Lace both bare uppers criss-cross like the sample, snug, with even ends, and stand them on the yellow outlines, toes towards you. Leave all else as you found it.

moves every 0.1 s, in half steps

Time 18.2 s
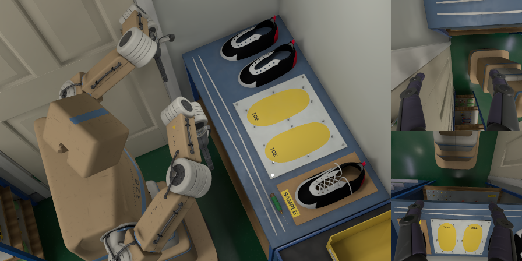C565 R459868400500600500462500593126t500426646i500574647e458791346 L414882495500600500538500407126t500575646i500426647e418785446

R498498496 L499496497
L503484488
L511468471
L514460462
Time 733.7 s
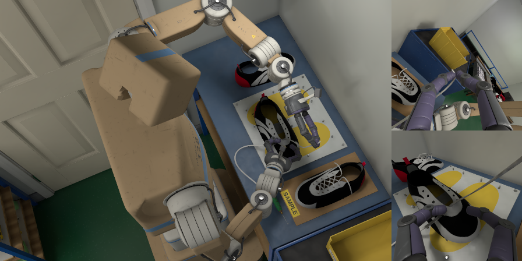C565 R530900416532546583590511459034t500474630i500525631e474854314 L545828385538530413456423454000t500505647i500491648e475787480

hold
hold
R498498499
hold
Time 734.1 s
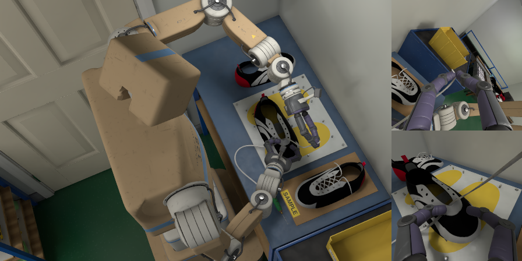C565 R530902416532546583590512459034t500474630i500525631e474854314 L545828385538530413455423454000t500505647i500491648e475787480

hold
hold
L498496499
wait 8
R498500499
R498502499
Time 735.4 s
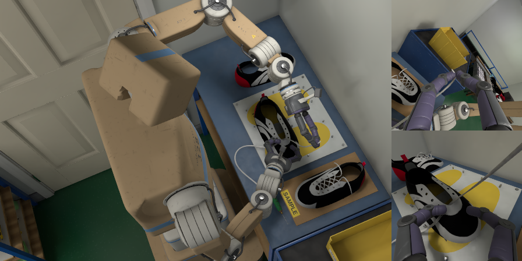C565 R530902416532546583590512459034t500474630i500525630e474854314 L545828385538530413455423454000t500505647i500491648e475787480

R498502499
R498502499
hold
Rt500501501
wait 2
L497496498
L498492496
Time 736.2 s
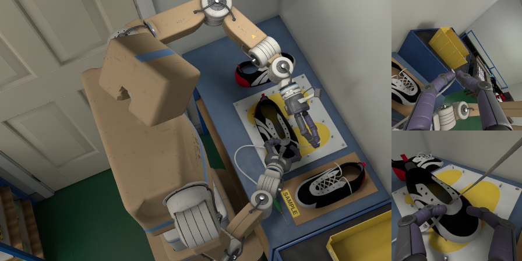C565 R530902416532546583590512459034t500474630i500525630e474854315 L545828385538530413455423454000t500505647i500491648e475787479

L500488496
L501488494
L500490496
L499488495
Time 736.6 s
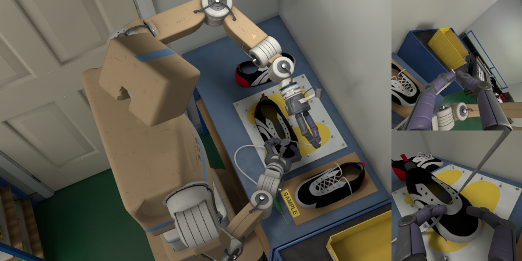C565 R530902416532546583590512459034t500474630i500525630e474854315 L546826384538530413456423454000t500505647i500491648e476786479

L499488495
L497498501
R497502501
L497500501
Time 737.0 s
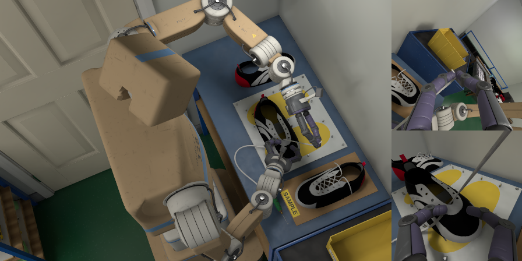C565 R530902416532546583590512459033t500476630i500525630e474854315 L546826384538530413455423454000t500505647i500491648e476786479

Rt500499501
hold
Rt500498501
hold
L496500500
Rt500498502 L495502501
hold
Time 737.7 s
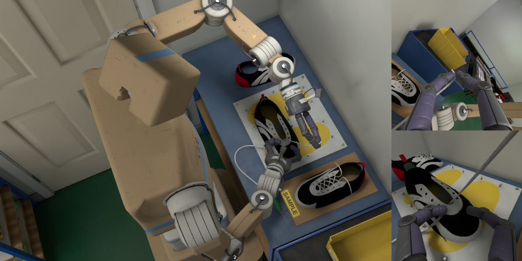C565 R530902416532546583590512459033t500475629i500525631e475854315 L546826384538530413455423454000t500505647i500491648e476786479

R497500501
Rt500498502
hold
R496500500 L496498502
R493490493t500498502 L488492523500498500500
R489476487 L478486552
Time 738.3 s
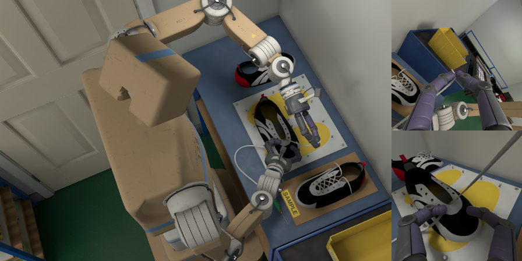C565 R530902415531546583590512459034t500474631i500525630e474854314 L545826385539530413456423453000t500505647i500491648e475786481

R488476488 L466480578500496500500
Rt500501499 L461478586499496502500
Re489502514 L470482564
R500498500e471502532 L487492525
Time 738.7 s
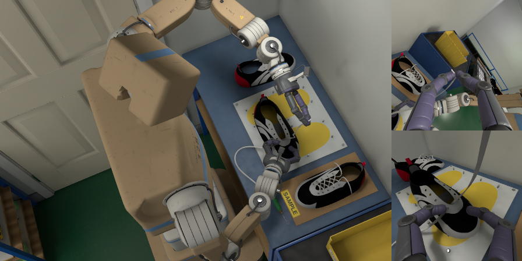C565 R529899414532547583590511459035t500474631i500525630e472855313 L539823401541530414458423453000t500505647i500491648e466783493

Re460502543
Re458500549
Re460496553
R497496498497498498500t500505499i500495500e467492550 L495496504
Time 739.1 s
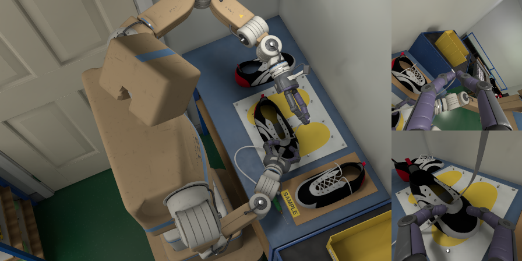C565 R529899414532546583591512459034t500474631i500525630e463854322 L539823401541530414458423453000t500505647i500491648e466783493

R488490485480492487500e468494525 L482494533501500503500
R475484468458484477500t500500499i500499500e468498495 L465490568500498507500
R464478455440476468500t500501499i500497499 L454490591501496510500
R460480450434468467500t500501500i500499500 L449492591502496513500
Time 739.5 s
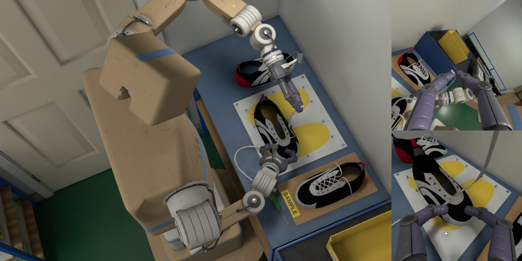C565 R525897408531562572594489469028t500477629i500521630e456854323 L534822414541532415462421452000t500505647i500491648e457780501

R459484449431462472500t500500501i500497499 L455494581502498513500
R460492450433460480500t500502501i500500501 L464496567503500511500
R461500448436456486500t500501500i500498500 L479496541502500508500
R462508447437452492500i500500501 L490496517
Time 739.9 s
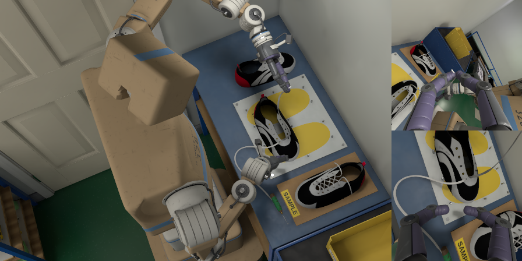C565 R517896399527583548595469502025t500479630i500520630e464855315 L527821428540536416468420450000t500505647i500491648e447777508

R462514447441448501500
R461520445441442508500i500501500
R460528447445438518500
R463532449450440521500
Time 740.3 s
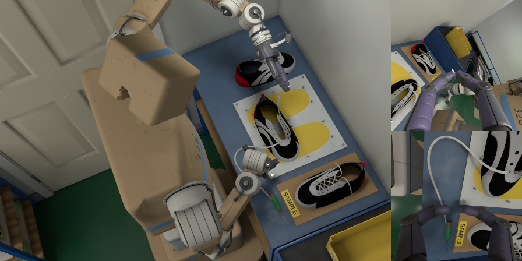C565 R509900387512598518585481548024t500479630i500520631e466854322 L526821429539537416469419450000t500505647i500491648e446777508

R474522465466460517500
R489510484
R499502495496496502500
R499498497
